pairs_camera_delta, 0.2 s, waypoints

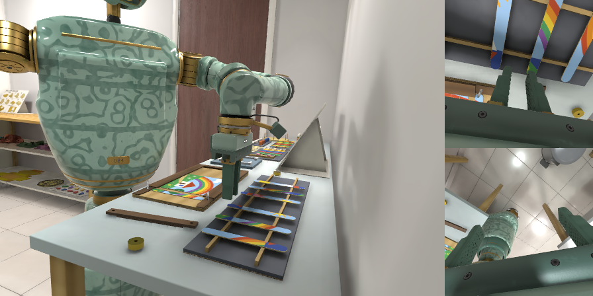R -415 -144 225, -5 99 16, -87 3 -48, 110. L 16 88 541, -6 98 16, -38 13 -92, 22. Base. Camera 240, 5 -99 -16

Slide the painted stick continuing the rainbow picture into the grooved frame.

R: position x=+0 y=+0 z=+0 | L: position x=+31 y=+6 z=-31 rotation rx=-0.1 ry=+0.6 rz=-0.5 grip=-1 | base forward=+0 left=+0 turn_left=+0.0
